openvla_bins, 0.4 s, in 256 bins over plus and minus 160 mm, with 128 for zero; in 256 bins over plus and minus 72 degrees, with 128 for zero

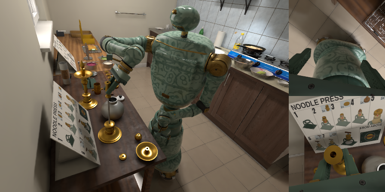R -174 -29 713, -63 75 17, -45 -54 71, 26. L 109 311 1079, -9 82 56, -79 -40 46, 110. Base. Camera 1501, 9 -82 -56

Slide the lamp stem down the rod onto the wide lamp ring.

127 136 133 128 128 128 34 128 128 128 128 128 128 255 128 128 128
